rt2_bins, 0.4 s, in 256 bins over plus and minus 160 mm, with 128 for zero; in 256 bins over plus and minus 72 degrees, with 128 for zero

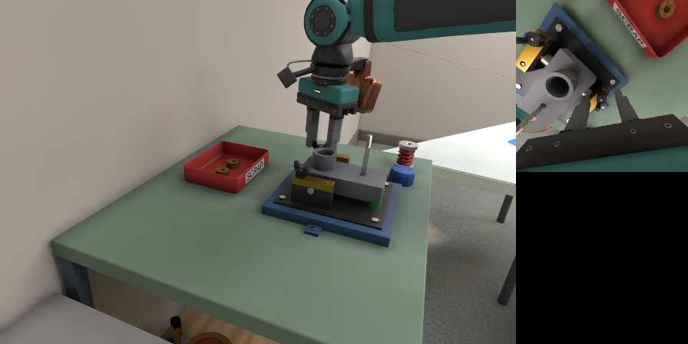R 795 6 931, 0 0 -100, 96 -28 0, 44. Camera 467 611 1190, 56 -71 -43, -77 -63 4

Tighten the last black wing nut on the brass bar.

0 128 128 129 128 128 208 153
